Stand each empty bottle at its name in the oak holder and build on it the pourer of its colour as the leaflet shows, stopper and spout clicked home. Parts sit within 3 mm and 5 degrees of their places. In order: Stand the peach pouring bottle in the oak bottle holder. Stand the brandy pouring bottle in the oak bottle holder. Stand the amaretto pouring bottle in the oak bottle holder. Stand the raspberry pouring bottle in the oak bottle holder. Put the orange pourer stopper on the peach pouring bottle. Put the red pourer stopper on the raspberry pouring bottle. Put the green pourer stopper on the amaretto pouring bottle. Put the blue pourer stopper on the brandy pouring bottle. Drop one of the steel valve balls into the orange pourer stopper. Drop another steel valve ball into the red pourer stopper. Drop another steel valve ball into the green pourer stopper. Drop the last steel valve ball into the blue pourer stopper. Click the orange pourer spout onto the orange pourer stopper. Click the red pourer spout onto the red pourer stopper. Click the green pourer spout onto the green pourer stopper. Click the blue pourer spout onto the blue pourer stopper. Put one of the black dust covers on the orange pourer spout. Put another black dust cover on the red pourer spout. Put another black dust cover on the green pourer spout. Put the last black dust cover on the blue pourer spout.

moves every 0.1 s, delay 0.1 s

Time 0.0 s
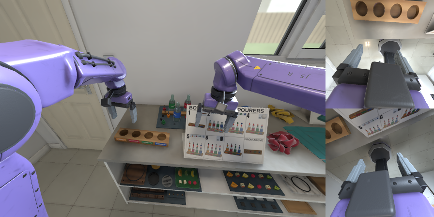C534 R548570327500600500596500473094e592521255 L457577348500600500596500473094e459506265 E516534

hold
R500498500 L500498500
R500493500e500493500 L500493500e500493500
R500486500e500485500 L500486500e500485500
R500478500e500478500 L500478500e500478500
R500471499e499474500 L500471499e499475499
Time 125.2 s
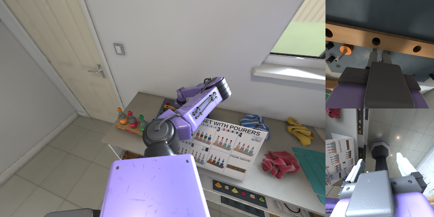C546 R611566222500600500509500400094e559517156 L536668404500600500595500470009e555561341 E585546

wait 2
L500489500e503494495
L498477499500501500500e504487492
L491464494500504500500
L482459488500508500500
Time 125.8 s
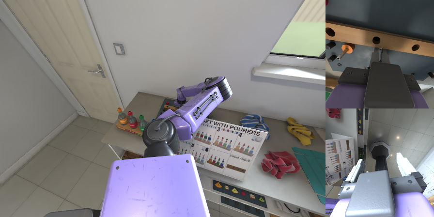C546 R611566222500600500509500400094e559517156 L535662403500600500595500469009e556557338 E585546

L469458480500512500500
L460461474500516501500e498467487
L454464471499518501500e498471487
L452466470499519501500e497475489
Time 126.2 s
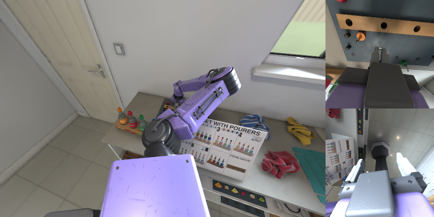C546 R611566222500600500509500400094e559517156 L523648395500600501588500453009e555545334 E585546

L452467469499519500500e495477491
L451468469500520500500e493478492
L450469468500520500500e492480494
L450469468499520501500e491483496
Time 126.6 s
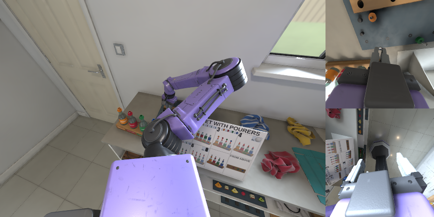C546 R611566222500600500509500400094e559517156 L506637385501600501575500434009e553537331 E585546

L450469468499520501500e491485498
L450470469499520501500e490487500
L450471469500521501500e489489503
L450472468500521500500e487491507
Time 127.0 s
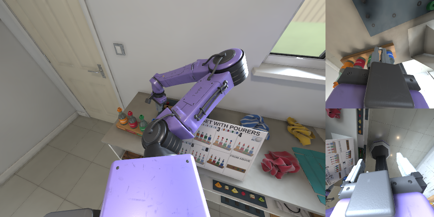C546 R611566222500600500509500400094e559517156 L489626374500600500556500417009e549532330 E585546

L449472468500521500500e485493511
L449475468499520501500
L454483471499518501500
L463493476499515501500
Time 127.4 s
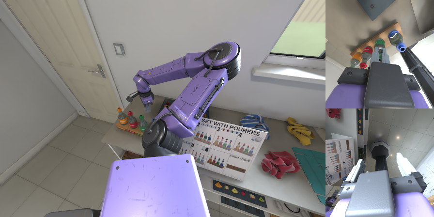C546 R611566222500600500509500400094e559517156 L474618364501600500537500407009e543529335 E585546

L476504485500510501500
L489511493
L497511498
L500507500
